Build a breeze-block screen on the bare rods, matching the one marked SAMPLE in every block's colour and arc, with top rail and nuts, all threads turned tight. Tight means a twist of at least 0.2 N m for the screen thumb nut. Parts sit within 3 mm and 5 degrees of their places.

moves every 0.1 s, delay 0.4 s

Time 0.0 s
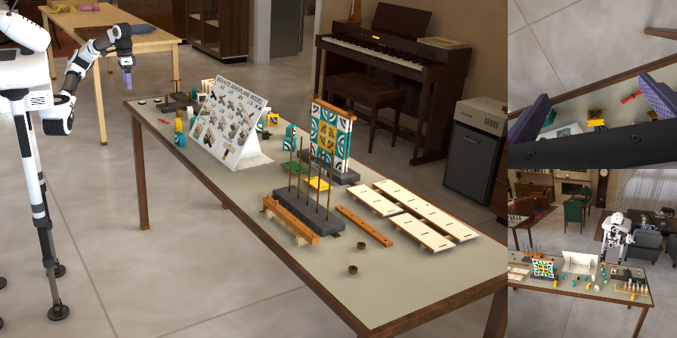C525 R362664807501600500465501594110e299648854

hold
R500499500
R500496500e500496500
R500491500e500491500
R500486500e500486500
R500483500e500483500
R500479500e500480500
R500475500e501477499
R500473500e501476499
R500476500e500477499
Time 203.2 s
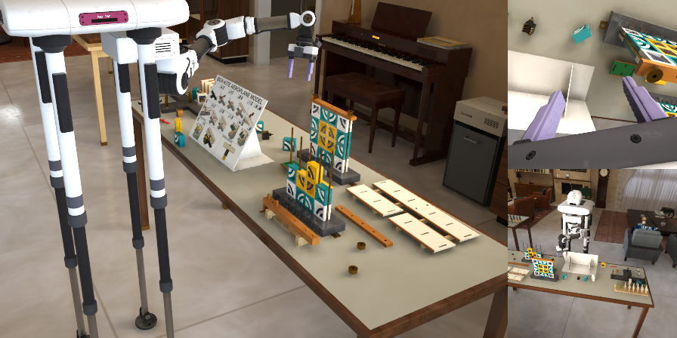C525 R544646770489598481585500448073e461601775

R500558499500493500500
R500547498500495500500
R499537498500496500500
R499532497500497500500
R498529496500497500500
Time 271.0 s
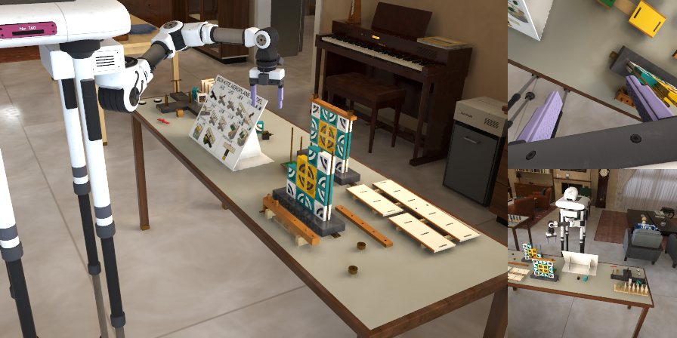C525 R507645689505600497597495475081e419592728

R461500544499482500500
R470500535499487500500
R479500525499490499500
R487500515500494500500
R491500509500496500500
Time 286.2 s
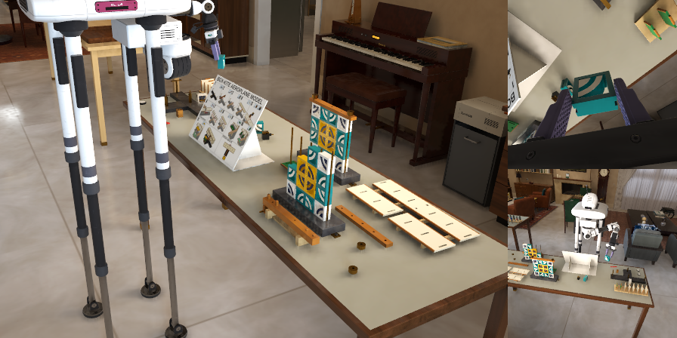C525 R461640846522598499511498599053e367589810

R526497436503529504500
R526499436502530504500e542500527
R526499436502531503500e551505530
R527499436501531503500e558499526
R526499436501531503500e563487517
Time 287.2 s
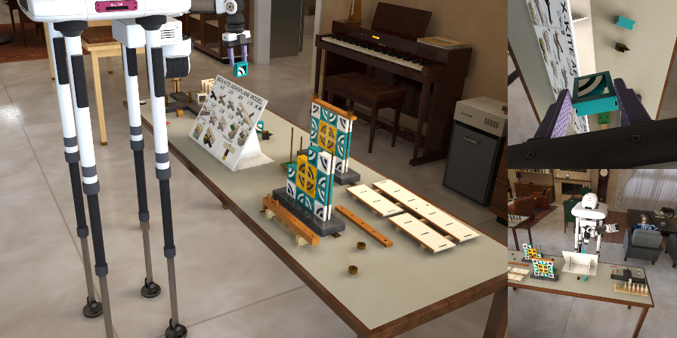C525 R486634783508600495585496553053e406584828

R525500436498530502500e586505480
R526499437498528502500e581504471
R525499437498526502500e580513465
R525500436497524502500e573513459
R526500437497522502500e563506453
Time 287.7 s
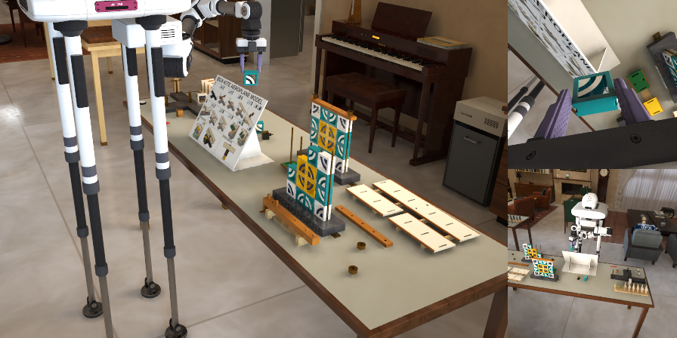C525 R500634748498600494600502497053e451585826

R526499437497520501500e553501449
R525499437497518500500e547502446
R525499437497517500500e542504444
R526499437497517501500
R526499437497517501500
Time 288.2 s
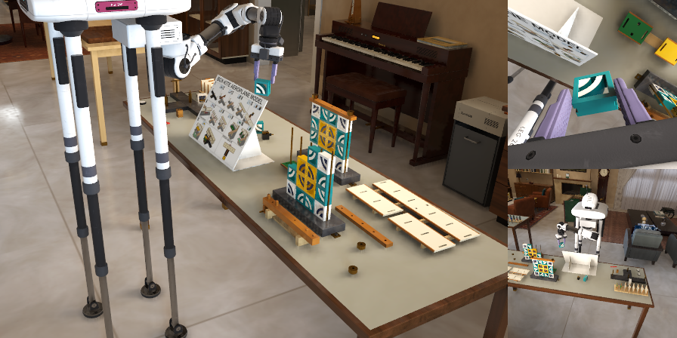C525 R512634720491599492591505460053e486589804

R526499438496517500500
R526499439496516500500
R524499442496515500500
R521500451497513500500
R517500462497510500500
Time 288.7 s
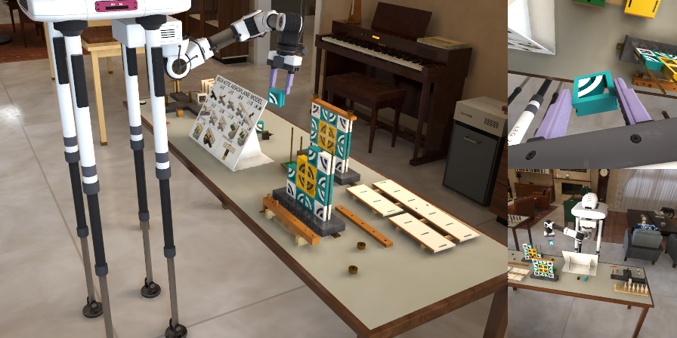C525 R524634688486599492574505433053e504591773

R513501472497508500500
R511502477498506500500
R510504479498506500500
R509506480498505500500
R507511485499504500500
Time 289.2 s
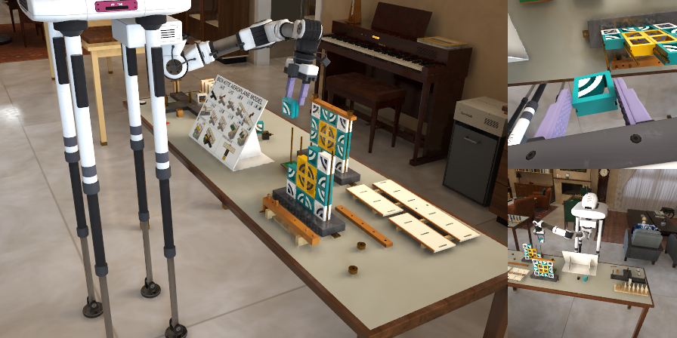C525 R534634663483598491557502418053e509595748

R505514491499502500500
R503510496
hold
hold
hold
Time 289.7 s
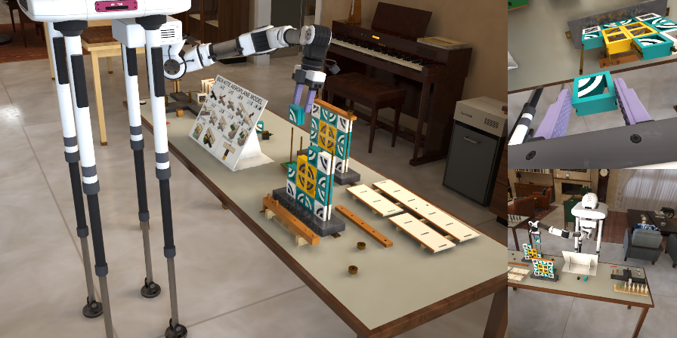C525 R538638653482598490549501413053e510598738

R500500500
hold
R500504500
R500507500
R500508500
R500507500
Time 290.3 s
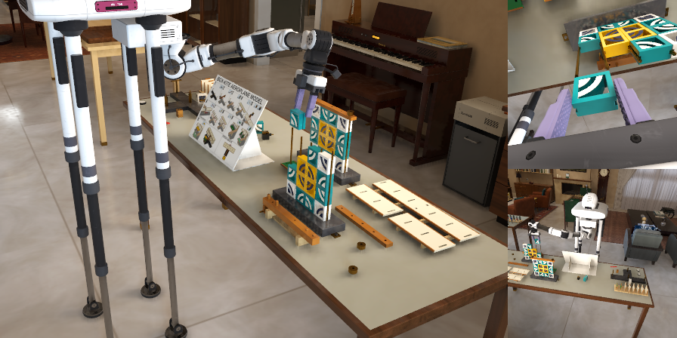C525 R539640652482598490549500413053e510599738

R500507500
R500508500
R500508500
R500507500
R500505500
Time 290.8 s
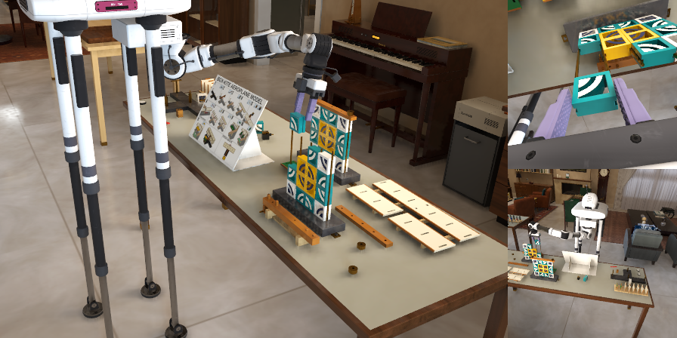C525 R539644652482598489549500413053e510600738

R501503499
R500503500
R500503500
R500503500
hold
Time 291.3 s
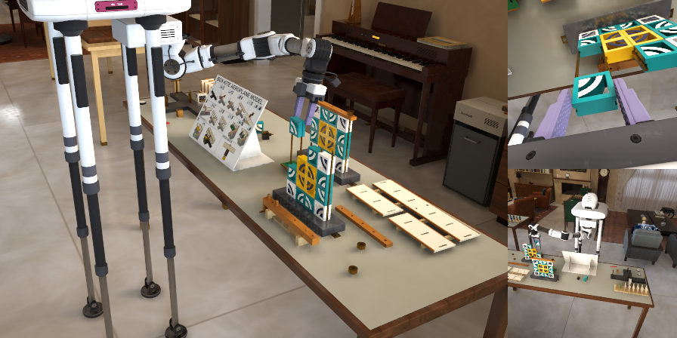C525 R539647652481598490549500413053e511602739

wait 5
R499500500
hold
hold
R500499500500501500500
hold
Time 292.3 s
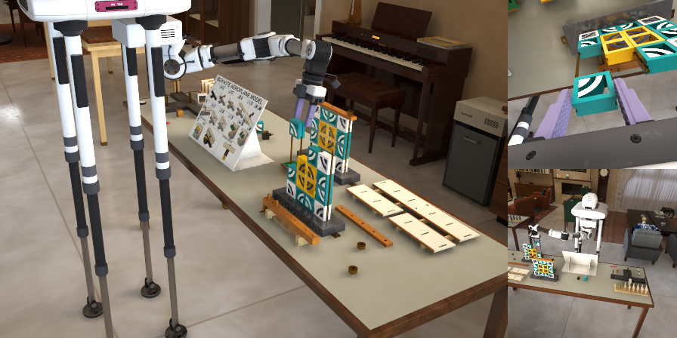C525 R539648652482598490549500413053e511602739

R500503500
R499510500
R499518500
R499522500
R500523500501500501500
R499523500
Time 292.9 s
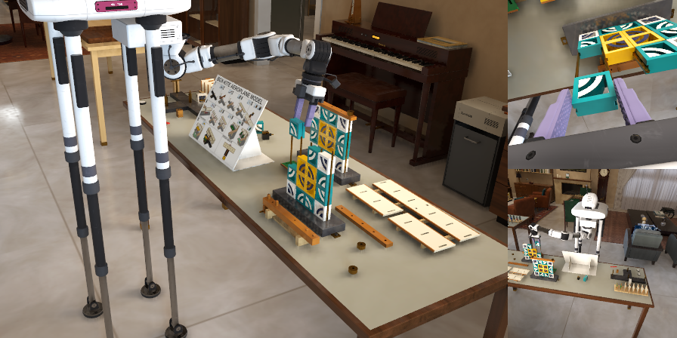C525 R539649652482598490548500413053e511603739

R499522500
R499521500
R499520500
R500522499
R500522499499500500500
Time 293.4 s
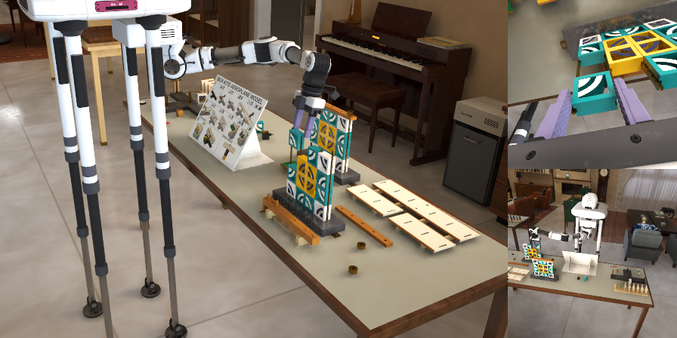C525 R538660653481598491549501413053e512608740

R500519499
R499513500
hold
hold
hold
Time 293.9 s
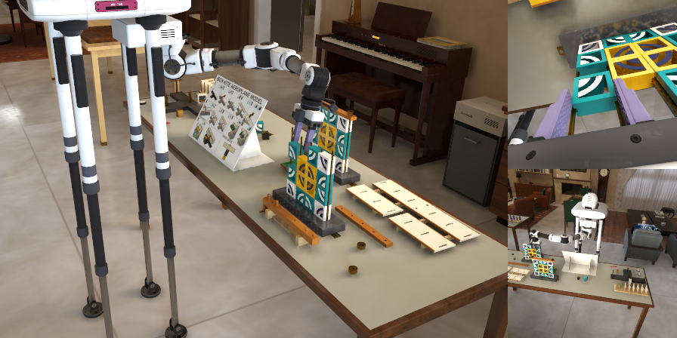C525 R538670652481598490549500413053e513613741

R500500499500501500517
hold
hold
hold
hold
R500501500
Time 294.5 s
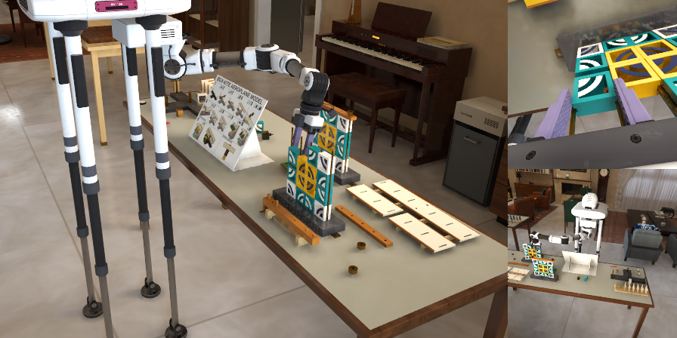C525 R538673653482598489549499413053e513614741

hold
hold
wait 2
Re499490498
R500500500e496474497
Re494465494
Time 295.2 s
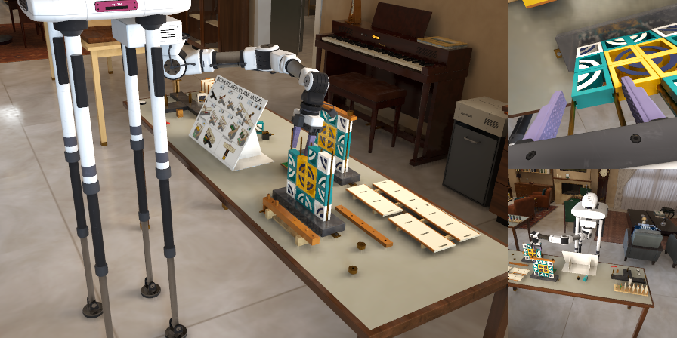C525 R538672652482598489548499412070e513614741

Re492464492
R501499500e490465490
Re488466488
R501498499500500499500e487468486
Re486470485
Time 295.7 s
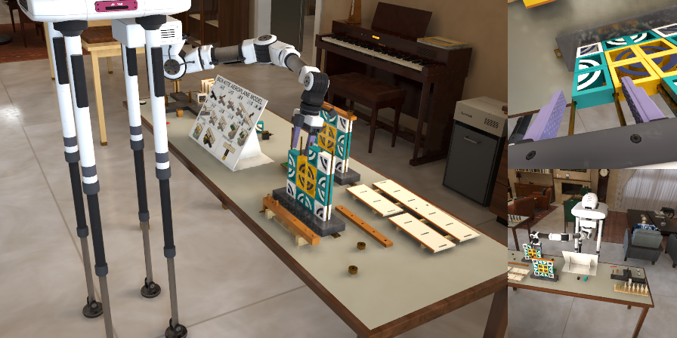C525 R538673652481598490548500412070e511602739

R500498499e486473483
Re485475482
R500499499e485478481
R500499499499500500500e486482484
hold
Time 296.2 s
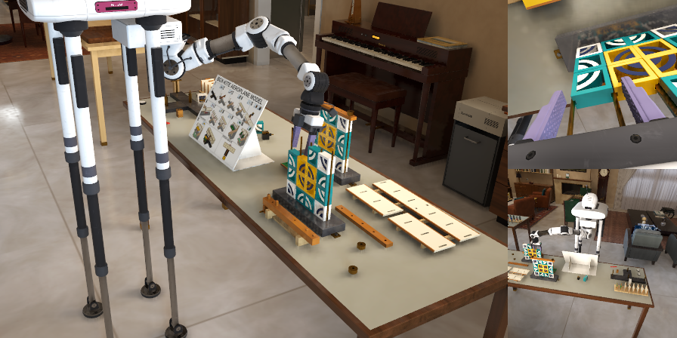C525 R538673653482598490548500412070e505587732

hold
R500500500
hold
hold
R505493507500499500503e502499508
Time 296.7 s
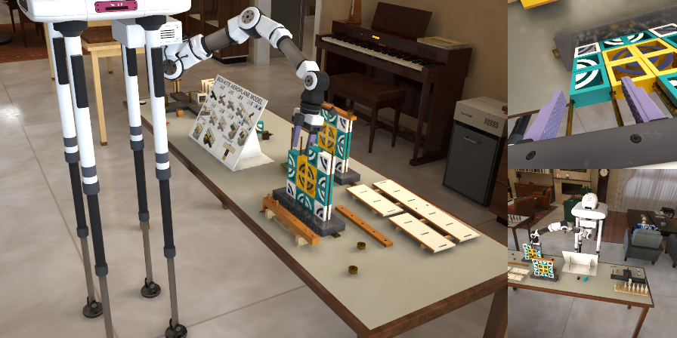C525 R538673652482598489548500412070e499580726

R510486515500498500500e504498517
R510481524500496499500e504495528
R504481529500495499500e502492536
R498479534500494499500e500490545
R495478539499493500500e499491552
R491475546499491500500e496494561
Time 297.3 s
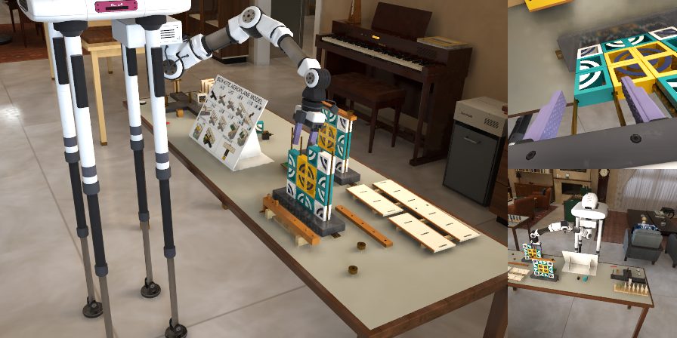C525 R541669656482598489550500413072e501579732

R489472552499490500500e492497568
R486470555499489500500e488502571
R486470556499489501500e486508571
R486473558499489501500e484518570
R486476559499488501500e483527569
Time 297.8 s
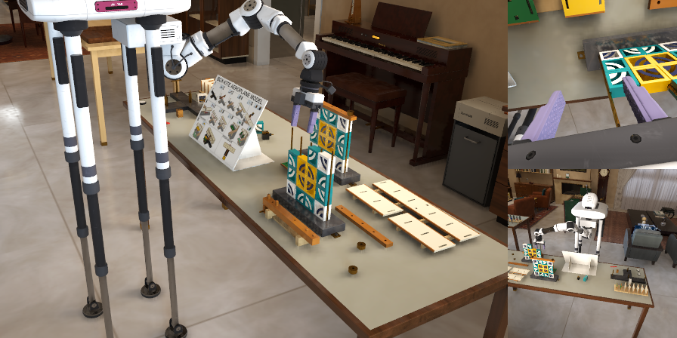C525 R538655678486598485562497422073e499575760

R485482561498488502500e481537567
R485485562498488502500e479545563
R485491563498488502500e472541557
R485495563498487501500e462526551
R484498564498487502500e453514546
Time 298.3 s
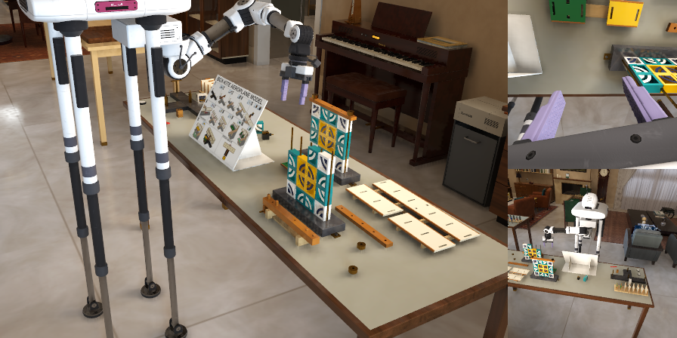C525 R532642704490597480575494434073e490584796

R484499564498488502500e449511541
R484501564497488502500e447512536
R485501563497488502500e446513532
R485504563497488502500e444509526
R485507562497488502500e445507520
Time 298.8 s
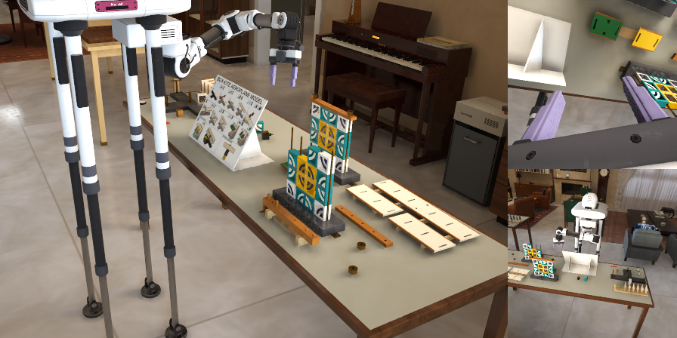C525 R524638736494596474588492453073e469597822

R485514562497488502500e447513517
R486521560497488502500e452520514
R487531557498489502500e458526511
R487537553498490502500e462528508
R488542549498491502500e467526505
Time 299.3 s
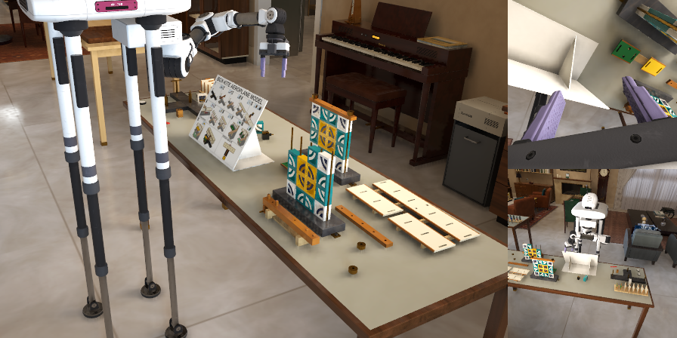C525 R517640767499595468596492474073e441603835

R489545546498491502500e470526503
R489547545498491502500
R489547545497491502500
R489546544497492502500
R490544542498492501500
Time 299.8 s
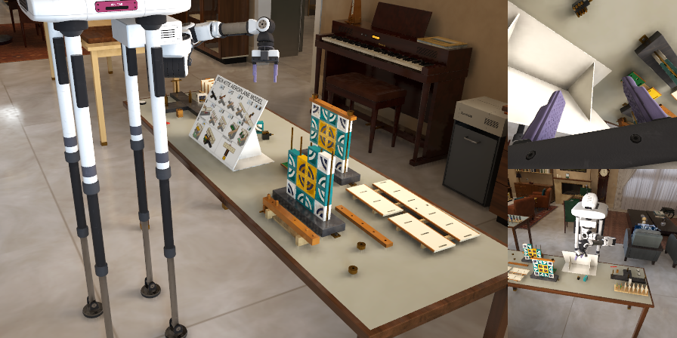C525 R510659796502593463600495493073e422616838

R492538534499493501500
R493531527499495501500
R495526520499496501500
R496525516499496501500
R497525511500497501500
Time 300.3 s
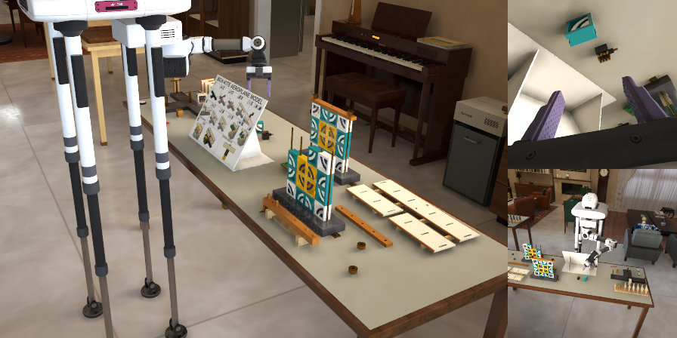C525 R506680816505591459600497507073e412629838

R497525507500498501500
R499523501500498500500
R500521496
R501513495
Re501506499
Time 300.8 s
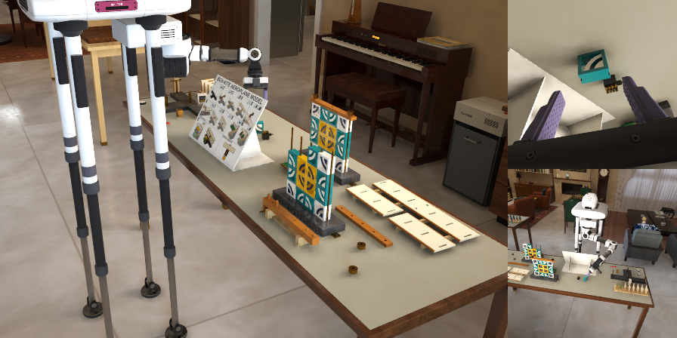C525 R503693824506590457599499513073e411635837

hold
hold
hold
Re501488502
Re504466505
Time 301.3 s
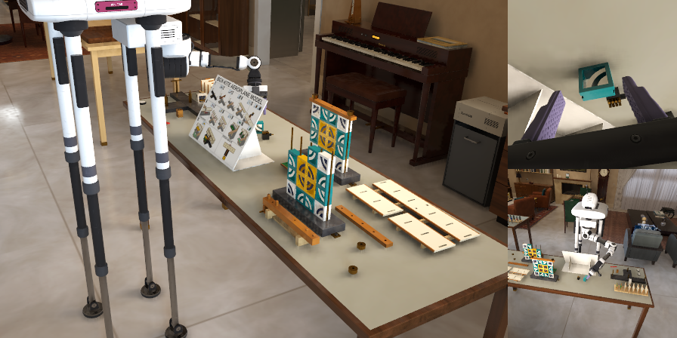C525 R504700823507590457599499515073e411639836

R501499501e510448506
Re512444503
R500498501e516446500
R500498501e519449497
R501497501e523451495
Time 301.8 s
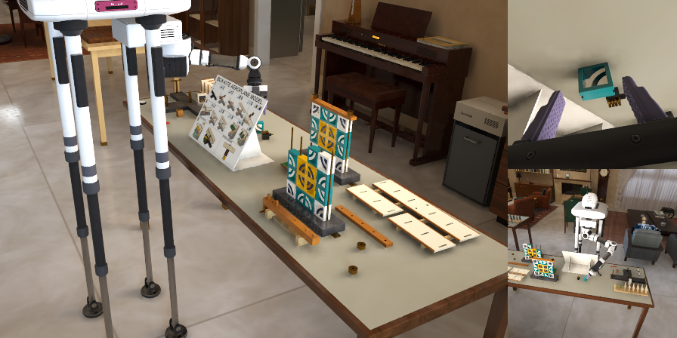C525 R504701823507590457599499514073e413627838

Re524456492
R501499501e525457489
R501499501501500499500e526463488
Re527465486
R501499500e528469485
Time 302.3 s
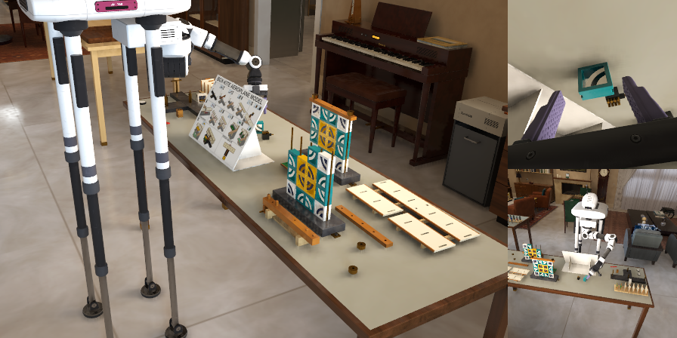C525 R504700823506590457599500514073e423602836

R501499500e529472484
R502499500e529476484
Re528480484
R501499500e520486487
Re509493493
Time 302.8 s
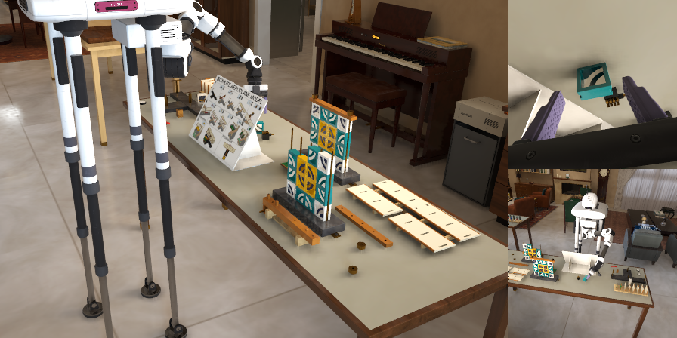C525 R503700823506590457599500514073e437585829

hold
R499500500500500500500
hold
hold
R500507495500500500495e498506504
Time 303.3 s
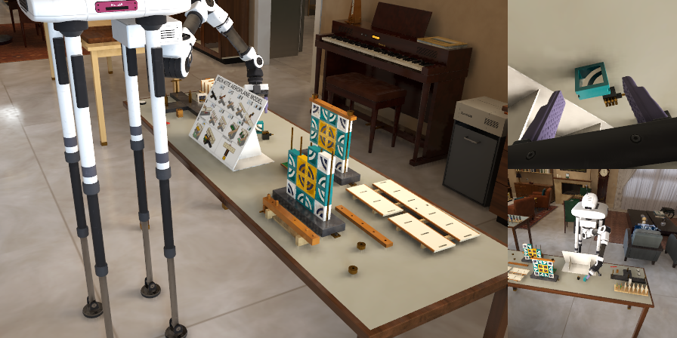C525 R503700823506590457599500514073e445579824

R499515490e496512508
R498519488499501500500e495516510
R499518488e495516510
R500516490e494516509
R501514491e494515508
R500509495e496510505
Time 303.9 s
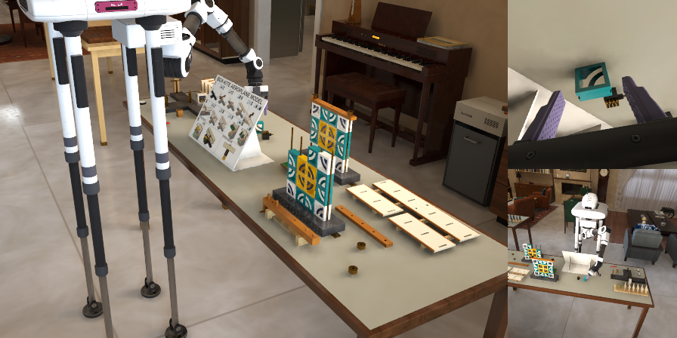C525 R503705820506590457599500514068e443583827

R500503498
hold
hold
R500500500500500500460
R500500500500500500460
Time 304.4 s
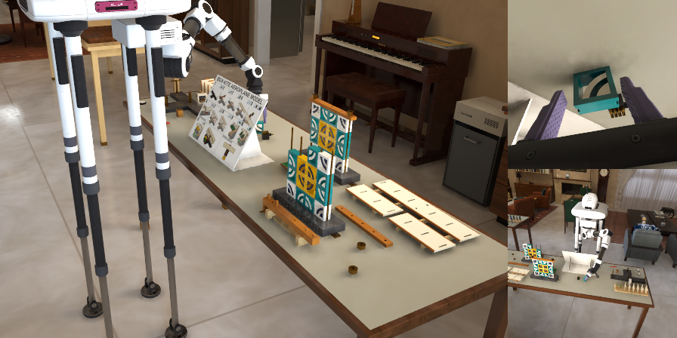C525 R503710817506590456599500513068e441589830

R500500500500500500460
R500500500500500500460
R500500500500500500490
R500500500500500500490
R500500500500500500490
hold
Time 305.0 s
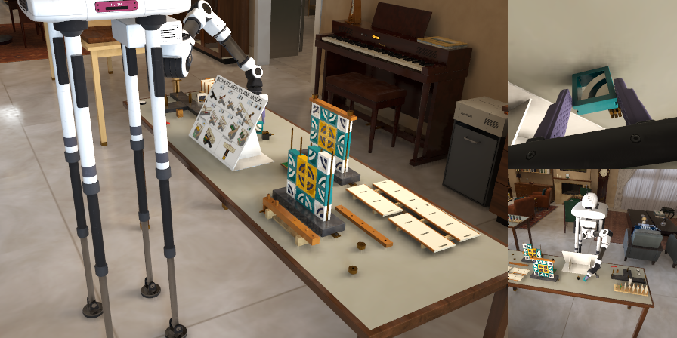C525 R503710816506590456599500513053e441589830

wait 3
R500488498e494494499
R501476494500501500500e487489498
R502467489501502500500e483486497
R503466484501503500500e482489497
R504465480500504500500e483489497
R505464477500504500500e483492498
R507457471501505500500e482495500
R508451464501506500500e480501502
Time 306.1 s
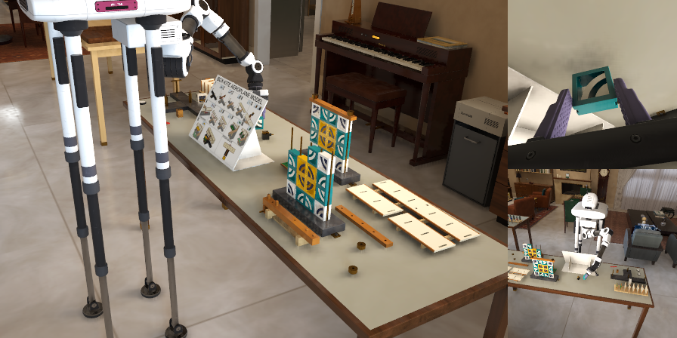C525 R504701814506590457599499512053e435584829

R509447460501508500500e484506504
R509446459500508500500e490512506
R510445460500508500500e497518509
R509445459500508500500e505525511
R510445459501508500500e516526510
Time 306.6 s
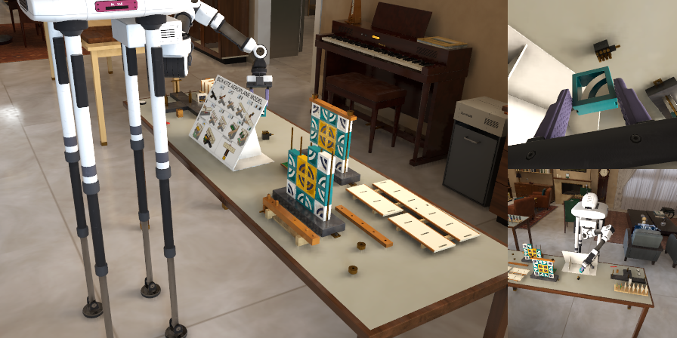C525 R507679800502591459600499503053e426582829

R510446458501508500500e526522507
R511448456500508500500e534509500
R511451452500509500500e542501494
R513459446500511501500e550498489
R514468441501512500500e557501485
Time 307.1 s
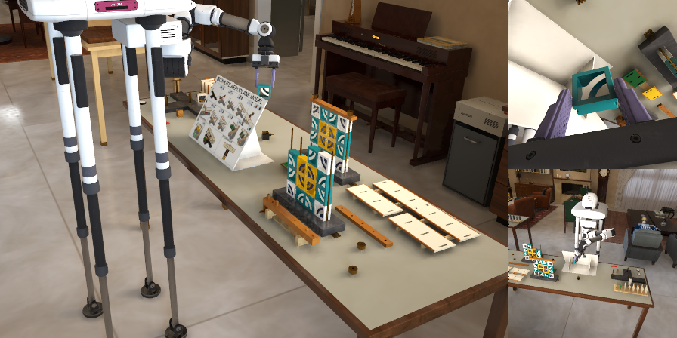C525 R513648778497593462599498488053e431591833

R515479437501512500500e562502479
R515487435501512500500e560498473
R515495433500513500500
R516498433500513500500e559502462
R516500433500513500500e560509457
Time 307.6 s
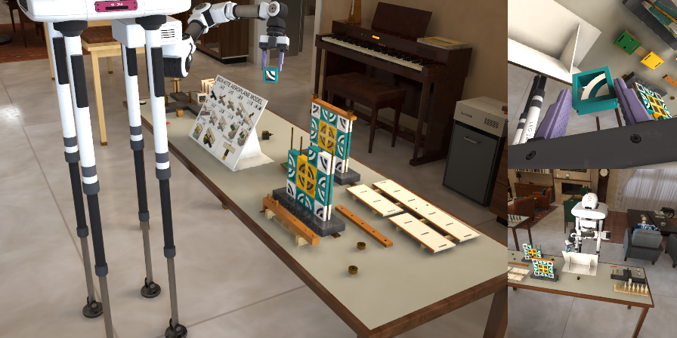C525 R518630754491593465596498472053e456591826

R516501433500513500500e555507452
R516501434500513500500e548501447
R515501434499513500500
R515503434499513501500
R516505434499513501500
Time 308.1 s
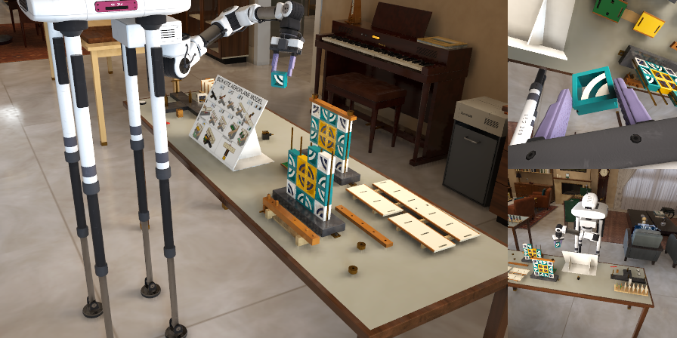C525 R527628718482593469586500449053e486592806

R516507434499513501500
R516508434498512500500
R516510435498512500500
R516511436497512501500
R514512441498512501500
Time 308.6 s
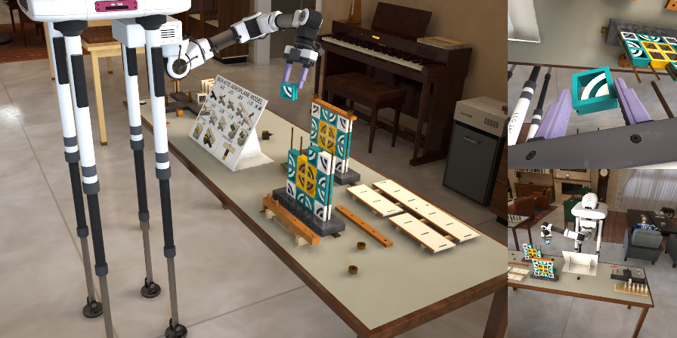C525 R535630684473593474571502430053e505593774

R513511449498510500500
R510510461498507500500
R508508472498505500500
R507509478498504500500
R506510480499504500500
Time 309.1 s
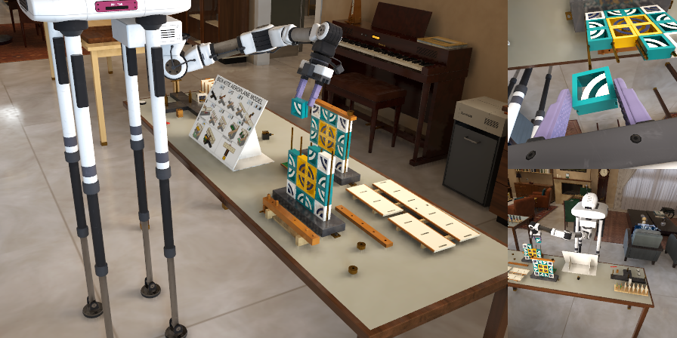C525 R541635656466591478557501418053e510599738

R504514485499503500500
R503515490500502500500
R503511497
R501504499
hold
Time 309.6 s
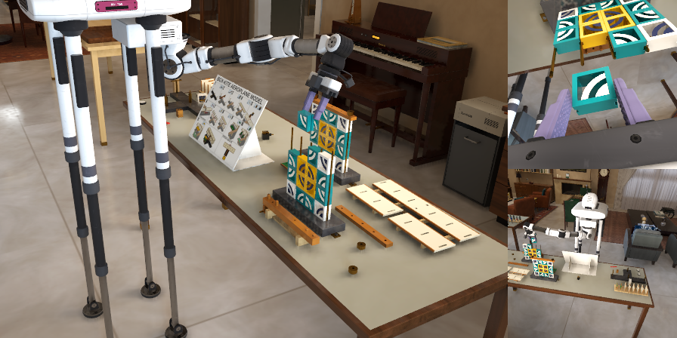C525 R544641641463591479549500413053e507603720

hold
hold
hold
R500502500499500500500
R500504500
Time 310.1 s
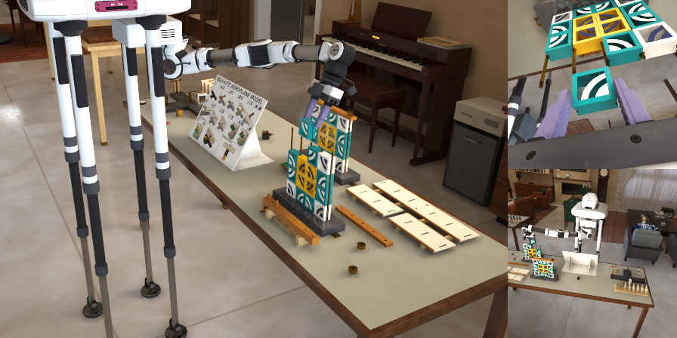C525 R545644641463591480548500412053e507605718

R500505500
R500504500
R500504500
R500505500
R500506500
R500506500
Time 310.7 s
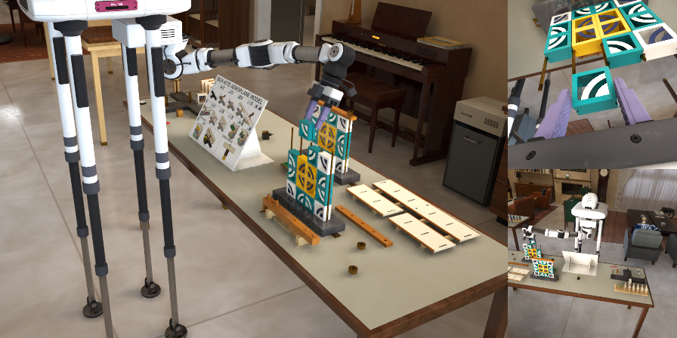C525 R545646640463591479548499412053e507606719

hold
hold
hold
R500501500500500501500
R499503500
